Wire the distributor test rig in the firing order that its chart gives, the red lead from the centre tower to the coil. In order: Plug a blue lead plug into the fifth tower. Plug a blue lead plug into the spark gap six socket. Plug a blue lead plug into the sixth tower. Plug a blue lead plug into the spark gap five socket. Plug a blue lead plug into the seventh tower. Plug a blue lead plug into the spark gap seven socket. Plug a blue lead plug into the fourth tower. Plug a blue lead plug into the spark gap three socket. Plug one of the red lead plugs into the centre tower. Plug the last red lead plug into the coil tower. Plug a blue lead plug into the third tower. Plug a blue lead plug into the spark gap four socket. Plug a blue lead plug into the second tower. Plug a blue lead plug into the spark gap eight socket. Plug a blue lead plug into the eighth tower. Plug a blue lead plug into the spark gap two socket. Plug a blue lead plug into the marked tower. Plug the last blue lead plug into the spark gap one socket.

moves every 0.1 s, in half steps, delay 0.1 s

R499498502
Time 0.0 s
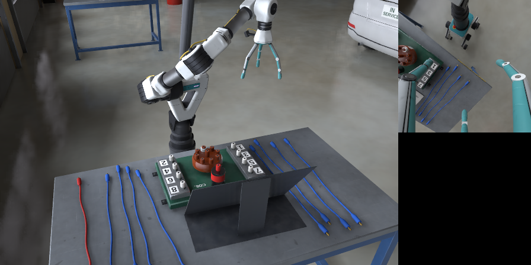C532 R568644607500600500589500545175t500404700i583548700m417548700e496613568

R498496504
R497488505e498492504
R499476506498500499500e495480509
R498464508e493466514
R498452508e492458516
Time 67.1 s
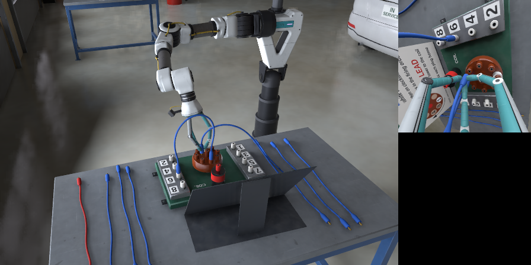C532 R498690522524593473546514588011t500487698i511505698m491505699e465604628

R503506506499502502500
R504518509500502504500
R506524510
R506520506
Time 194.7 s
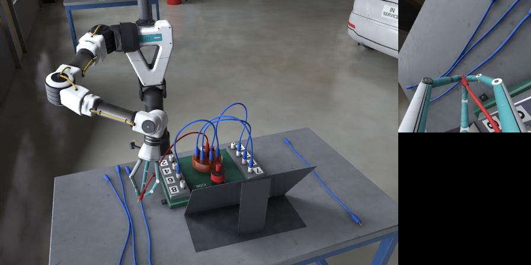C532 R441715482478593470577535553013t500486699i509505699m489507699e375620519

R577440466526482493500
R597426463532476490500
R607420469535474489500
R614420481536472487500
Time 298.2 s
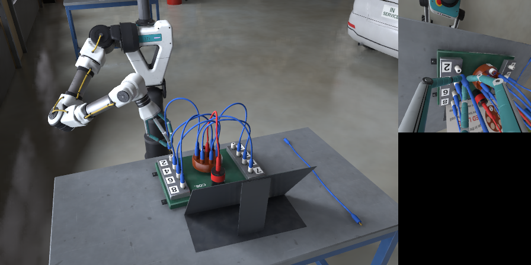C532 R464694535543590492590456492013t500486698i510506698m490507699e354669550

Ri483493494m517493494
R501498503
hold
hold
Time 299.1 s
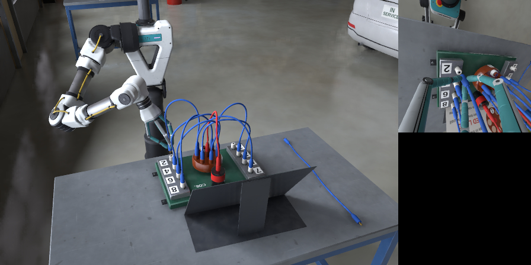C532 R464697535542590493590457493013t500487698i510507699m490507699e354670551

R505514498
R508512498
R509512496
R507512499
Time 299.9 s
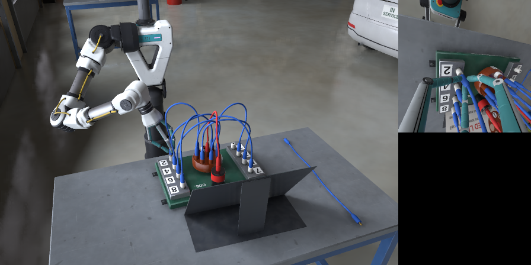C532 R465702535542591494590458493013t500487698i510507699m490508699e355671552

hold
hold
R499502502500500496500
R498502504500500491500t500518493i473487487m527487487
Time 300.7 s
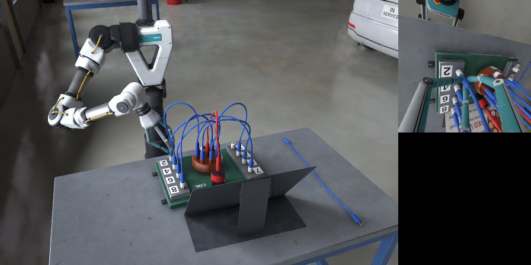C532 R465703535546589494588454493011t500490696i510508698m490509699e351672555

R499526502i464480480
R501528503i465480481m535479481
R501528503t500523491i466477481m534476481
hold
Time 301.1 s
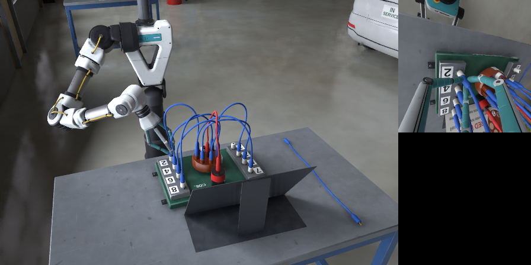C532 R465705535546588493588453493011t500491696i509509698m490510698e350672556

R503512504
R504504502
R504498502
R505492503
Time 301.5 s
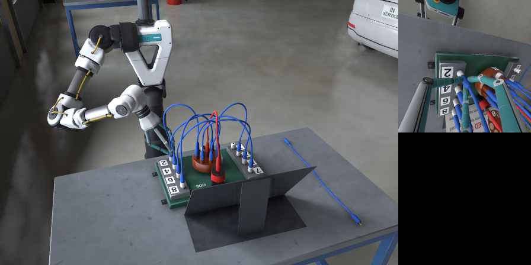C532 R465705535546588493588453493011t500490696i510508698m490509699e351672556

hold
R503494504i466479482m534479482
hold
Rt500526489i466480482
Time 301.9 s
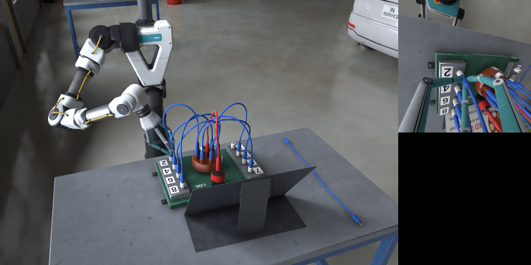C532 R465704535545589494589454493011t500489697i510507698m490508699e351672556

hold
hold
Rt500513495i482490492m518489492
R503498504t500499500i500500501m500500501
Ri501500500m499500500
Rt500499500i501501500m499501500
Rt500499499i501501499m499501499
Rt500499500i502501500m499501500
Rt500499500m499501500
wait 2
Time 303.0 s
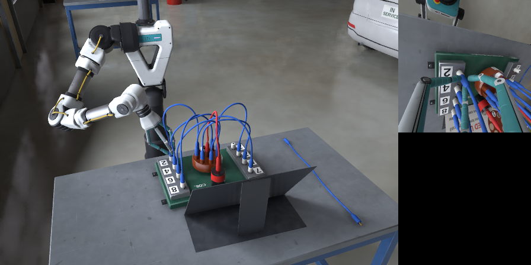C532 R465704535546589494589454493020t500485697i514509699m486510699e351672556

Ri502501500m498501500
R496494503t500498501i503501500m497501500
R487486502t500497502i503501500
R470476505t500497502m498500500
R452466509499498502500t500498501
R443466517500494504500t500501500i498498500m503498500
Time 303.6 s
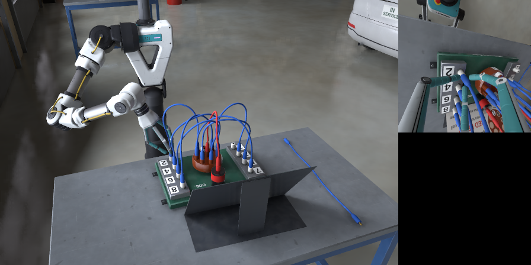C532 R461701535545589494589454493026t500481699i516510699m483510699e348670556

R447470531499486511500t500506498i492495497m508495497
R460484545499476515500t500501500i499499500m501499500
R477500556498468521500t500498501i502501501
R489512567499462524500m496502502
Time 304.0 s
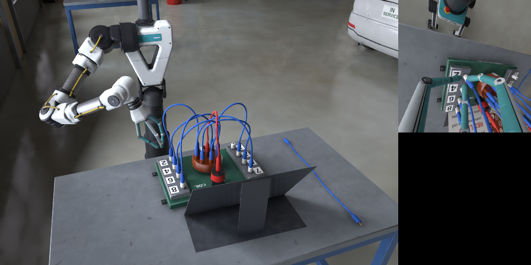C532 R453698540541591497591459501018t500484699i513507698m487508698e343667556

R495516570499460527500i502501501
R496518572500458525500
R494518571502456526500
R494520571503456524500
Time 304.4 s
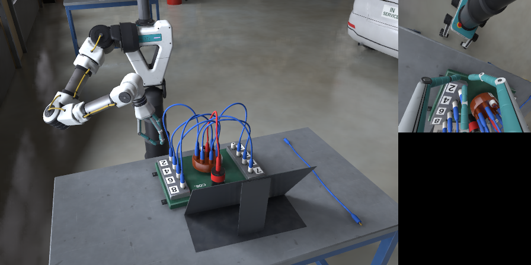C532 R451701551528596504593472522024t500482700i516509700m484509700e349667551

R495520570506456523500e545496472
R497520571507456522500e540482462
R496520572508456523500e540464451
R494520571509456521500e539460448
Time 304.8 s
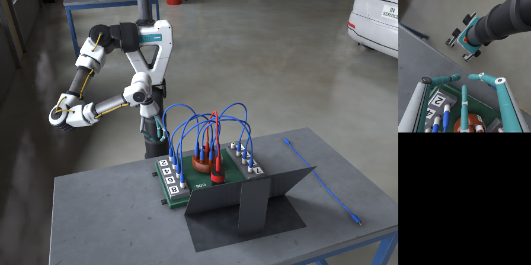C532 R449705563513598511588483544024t500482700i516509700m484509700e357667547

R494520567512458520500e541462452
R494516558511464517500e538470462
R495512547510472512500e530476473
R498508533507482508500e518482483
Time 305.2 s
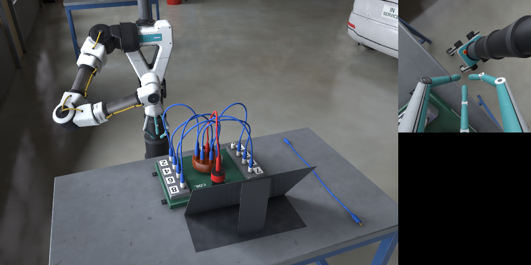C532 R447708574499598518577489563024t500482700i516509700m484509700e365661539

R500504518504490505500
hold
hold
hold
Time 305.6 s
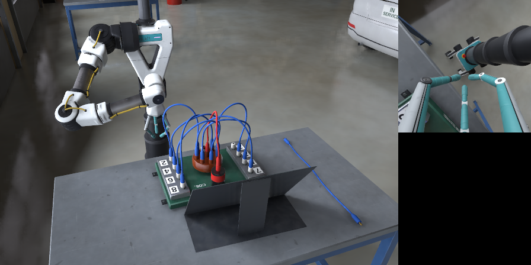C532 R446709577495598521573489567024t500482700i516509700m484509700e368659536

hold
B500505500
B499512500
B498520500
B498527499
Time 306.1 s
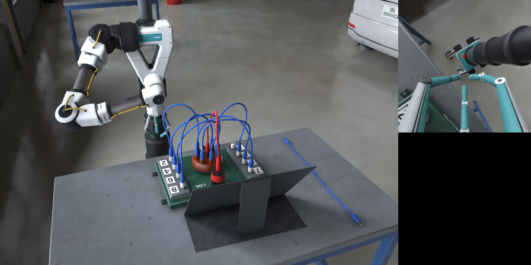C532 R447709577496598521573489567024t500482700i516509700m484509700e370659537

B498533499
B497539499
B497544500
B497549499
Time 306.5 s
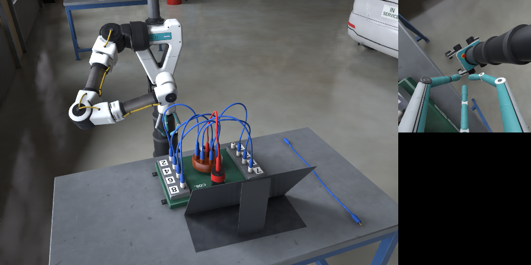C532 R461709582495598521574489567024t500482700i516509700m484509700e384659541

B496554499
B495559499
B495563499
B495567499
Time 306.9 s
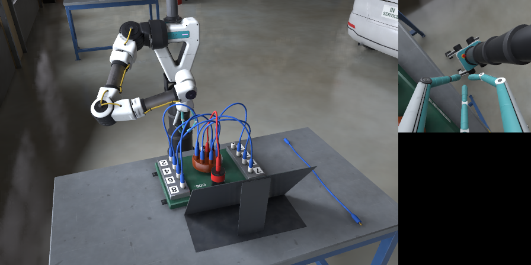C532 R482709588495598521574489567024t500482700i516509700m484509700e404659548

B495570499
B495572499
B495574499
B494575499
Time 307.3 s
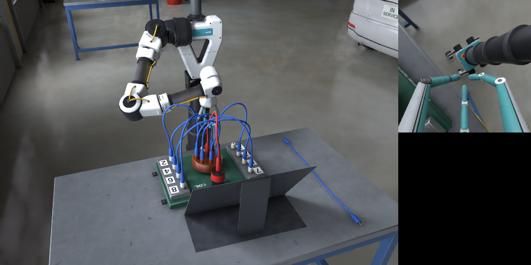C532 R509709597495598521574489566024t500482700i516509700m484509700e432659557

B494576499
B495576499
B495576499
B495575499
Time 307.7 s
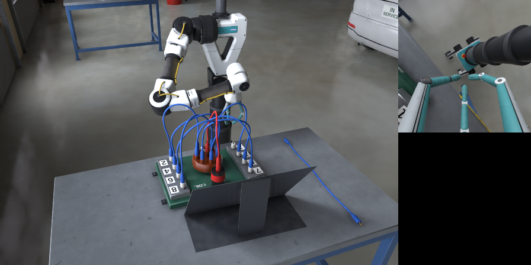C532 R543709608495598521574489566024t500482700i516509700m484509700e468659569

B495573499
B495570499
B495567499
B495564499
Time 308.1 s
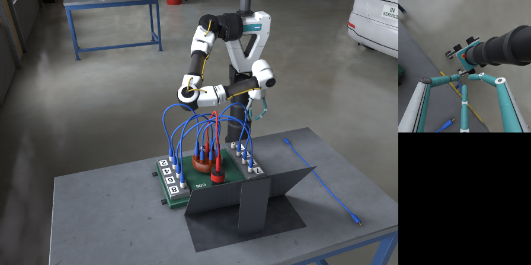C532 R572709617495598521574489566024t500482700i516509700m484509700e496659578

B496560499
B496555499
B496550499
B496545499
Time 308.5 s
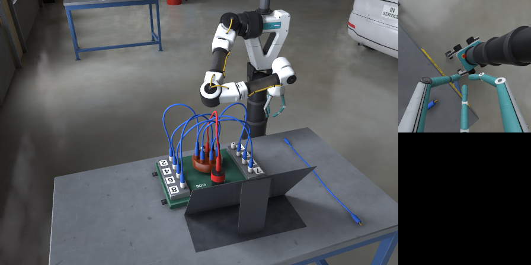C532 R593709623495598521575490566024t500482700i516509700m484509700e513659584

B497540499
B498534499
B498527500
B499520500
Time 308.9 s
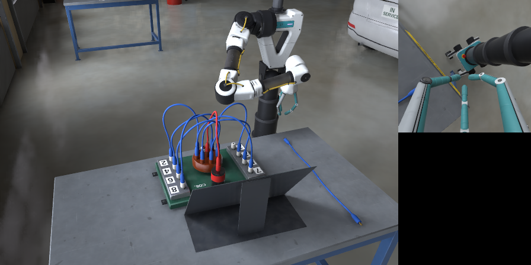C532 R611709629495598521575490566024t500482700i516509700m484509700e532659590

B499514500
B500507500
hold
hold
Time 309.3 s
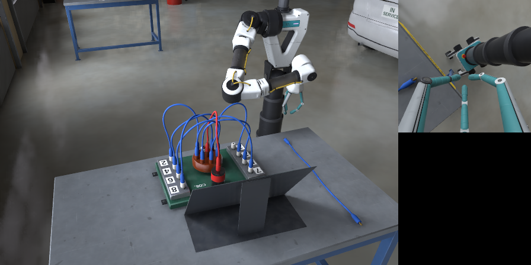C532 R616709630495598521575490566024t500482700i516509700m484509700e535659591

hold
hold
hold
hold
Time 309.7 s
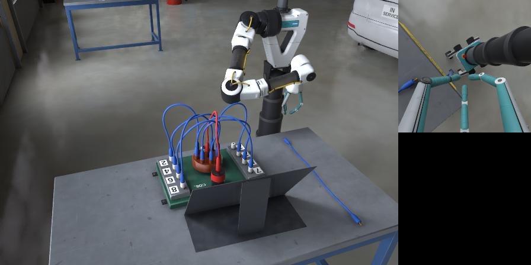C532 R615709630496598521575489566024t500482700i516509700m484509700e535659591

R500502487504500502500
R495506466510500503500
R487514430520500504500e456460488
R481520399528500506500e454452485
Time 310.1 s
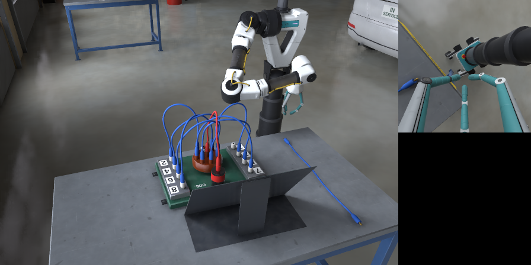C532 R614710627495597524575488565024t500482700i516509700m484509700e533657590

R478524375536500508500
R475526363539500507500
R475528360541500508500e504466480
R474530357541500508500e527464471
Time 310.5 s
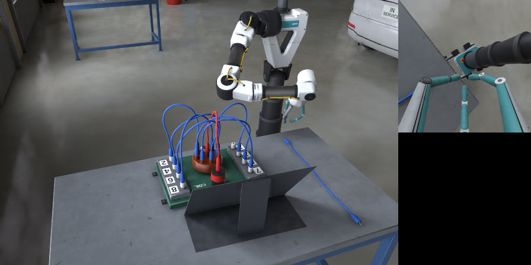C532 R611713611491591540575480563024t500482700i516509700m484509700e530652588

R476530361539500507500e548454460
R476528370536502508500e566454456
R481520395528502506500e567462463
R487514423520502504500e557472474
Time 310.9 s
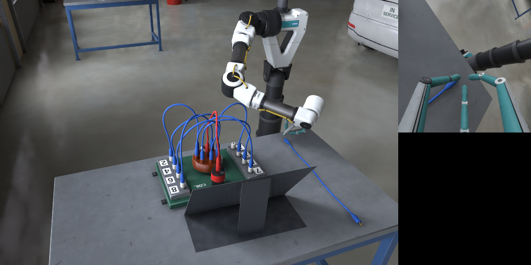C532 R606718589487578561576469556024t500482700i516509700m484509700e537646583

R491506457510500503500e537484486
Re517490493
hold
hold
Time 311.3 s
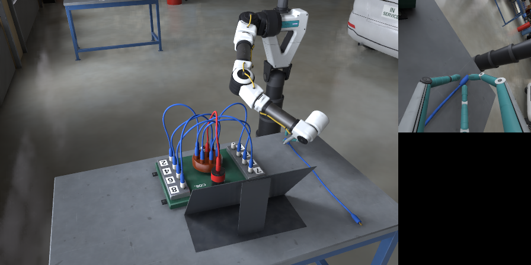C532 R604719580486571569577465553024t500482700i516509700m484509700e544642579

hold
R508508506498496499500
R515518515498494499500
R521526520500490500500
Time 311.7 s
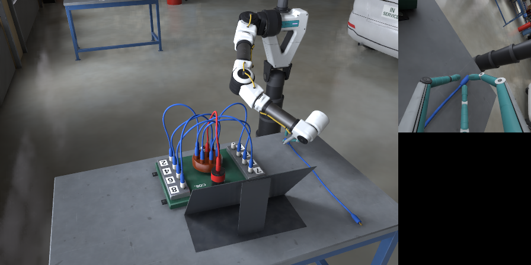C532 R604719579485572568577465553024t500482700i516509700m484509700e544642579

R522528523500490500500
R516530517
R508532511t500503500i497499500m503498500
R503526504t500505500i496497500m505497500
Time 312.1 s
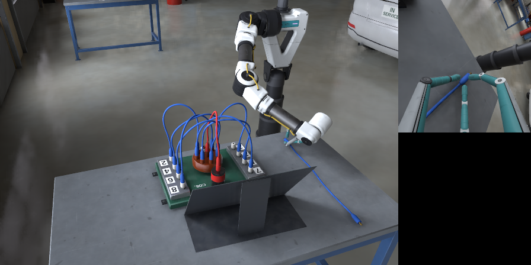C532 R607724582482572567574465557024t500482700i516509700m484509700e548644580

R502516501t500505500i496497500
R503508499t500505500i496497500m499500500
Rt500505500i499500500
R499500506497500501500t500501500m501499500
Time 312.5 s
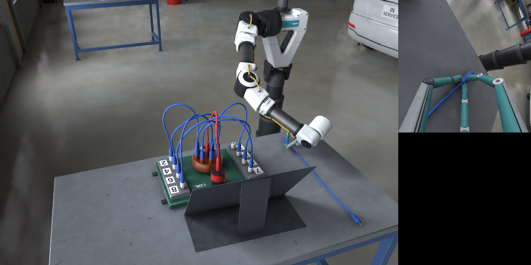C532 R607727582482572567574465558014t500488700i512507700m488507700e550646580

R496498516496500500500t500506497i490494496m510493497
R492496536494498499500i489493496
R485494558494498499500i491494497m509495497
R478494584492498498500
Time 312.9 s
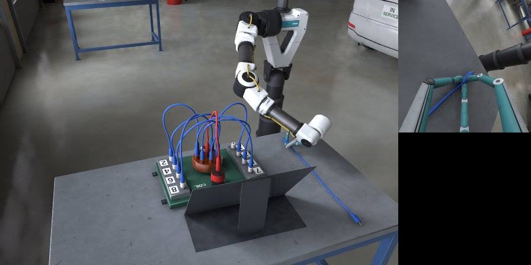C532 R607727585482573565574466559012t500489699i511507699m489505699e546646581

R472496600492500498500
R469496610492500498500
R470498613492500498500
R471502609492498498500
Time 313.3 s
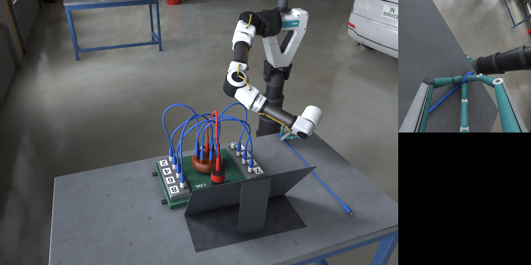C532 R603727598482576562573468561011t500489699i510506699m489506699e536646583

R473508601493498496500
R476518587493498496500
R479524575493500496500t500506498m509494496
R486518552494500499500t500507498i495498498m510492495
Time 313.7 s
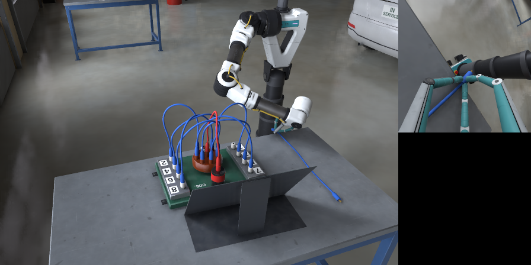C532 R598729615483580558572470563008t500490698i508504698m490507699e525648588

R492512536t500504499i498500499m506495497
R498506521t500501500i499500500m502498500
Rt500499500i501501501m499500501
Ri502501500m498501500
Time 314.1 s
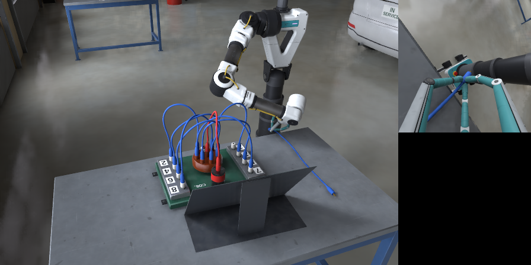C532 R596731621483581556571471564008t500489699i507504698m490507699e523649589

Rt500498500i503501500m498501500
Rt500498500i503502500m498501500
Rt500496500i504502500m497501500
Ri504502501
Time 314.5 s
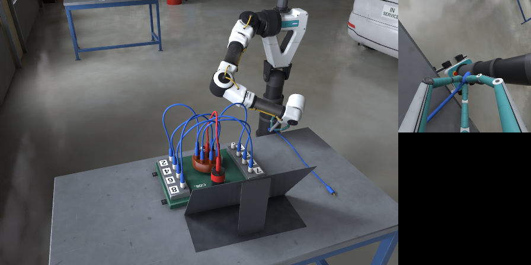C532 R596732621483581556572471564014t500487699i510505698m488508700e523649589

Rt500497501i504502501
Rm499500500
R501498503t500497500i503502500m497501500
R500498504t500494500i506504500m495503500
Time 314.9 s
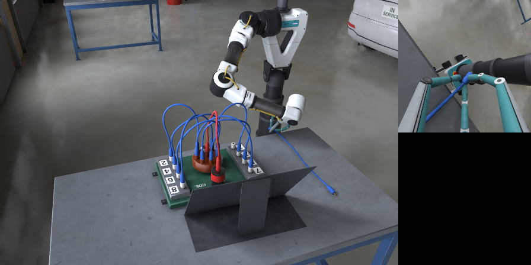C532 R596731621483581556572471564021t500483700i514508699m485509700e523649589

R499500506
hold
hold
hold
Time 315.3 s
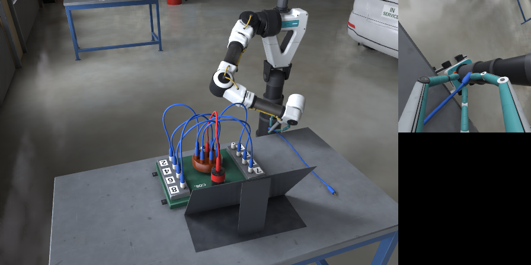C532 R596732621483581556571471564034t500477700i520512699m480512700e523649590

R501504512498498499500t500501500i498499500m501499500
R501510519t500505499i495497499m506496498
Rt500502500i499499500m502498500
R501506512t500505500i497498500m504498500
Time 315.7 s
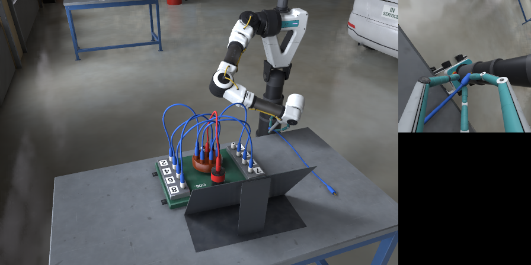C532 R596733623483582555571471564027t500480699i517510699m484510699e523649590

Ri497499501m503499501
Rt500505500m504498500
R501498503t500505500i496498500m504497500
Rt500505500i496497500m504497500
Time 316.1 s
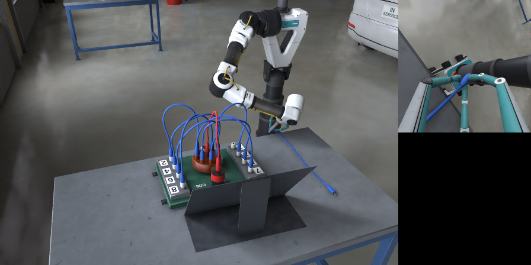C532 R596733624483582555571471564018t500486699i514509700m487508700e523650590

Rt500501500i500499500m500499500
Rt500508497i489494496m511494495
Rt500517493i478488490m522487490
R502496501t500523490i471483486m529483485
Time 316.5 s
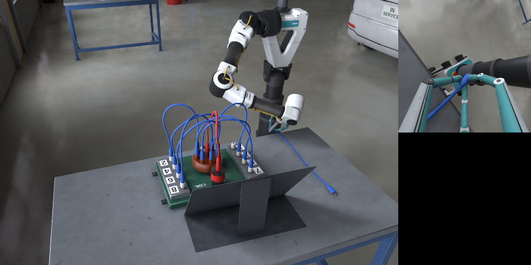C532 R596733624483582555571471564015t500487699i513507699m488507699e523650590

R502486501i473484487
R502474501t500520492
R501456503
R501446503
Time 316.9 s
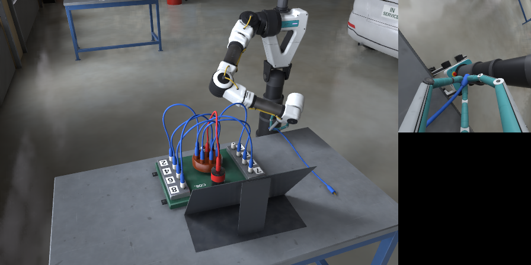C532 R596731624483582555571471564012t500489698i511507699m489507699e523649590

R501454503
hold
hold
hold
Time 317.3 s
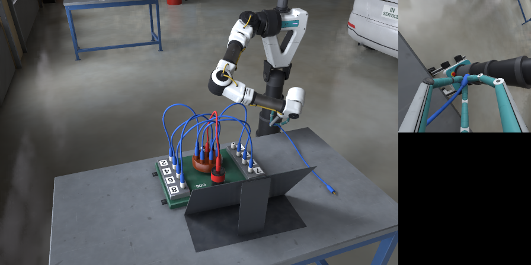C532 R596725624483582555571471564012t500489698i511507699m489507699e521647589

hold
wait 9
Ri473485487m527482486
hold
hold
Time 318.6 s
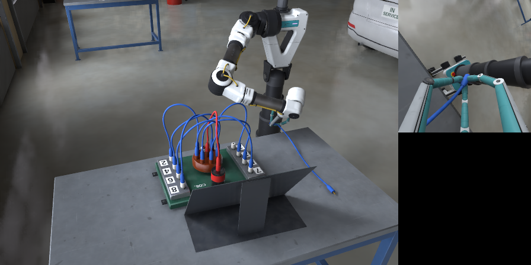C532 R596725624483582555571471564012t500489698i511507699m489507699e522647589

hold
hold
hold
hold
R491486495495500497500
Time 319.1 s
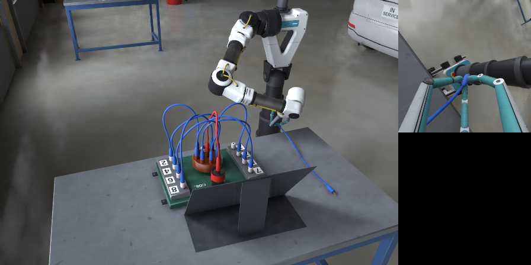C532 R596725624483582555571471564012t500489698i511508699m489507699e522647589

R477472488488500496500
R452448475478500491500
R431430463468500488500
R412416456461500484500
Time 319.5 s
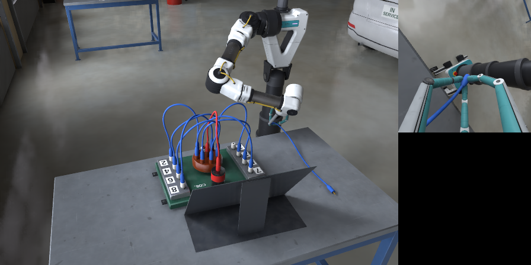C532 R591720620486586549570474566012t500489698i511508699m489507699e512640591

R402412450457500484500
R394416448455500483500
R389422445454498485500
R384432445454498485500t500519493i474484487m529482486
